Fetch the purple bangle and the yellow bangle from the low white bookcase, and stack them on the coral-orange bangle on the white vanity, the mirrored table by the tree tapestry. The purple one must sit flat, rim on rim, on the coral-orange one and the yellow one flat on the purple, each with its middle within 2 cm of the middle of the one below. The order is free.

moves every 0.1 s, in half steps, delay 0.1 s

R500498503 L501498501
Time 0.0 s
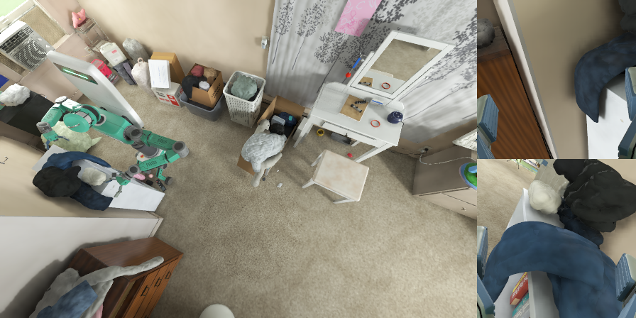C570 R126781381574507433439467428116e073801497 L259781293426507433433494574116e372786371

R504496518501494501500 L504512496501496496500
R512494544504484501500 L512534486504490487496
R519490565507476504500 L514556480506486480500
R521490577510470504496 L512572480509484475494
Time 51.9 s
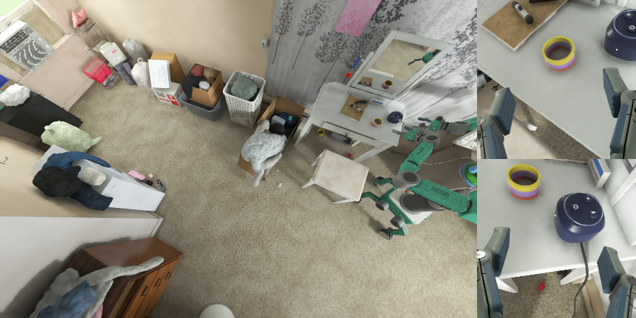C570 R831807433440558556568500573089e946776421 L791802417477557579596500528088e748775310

done
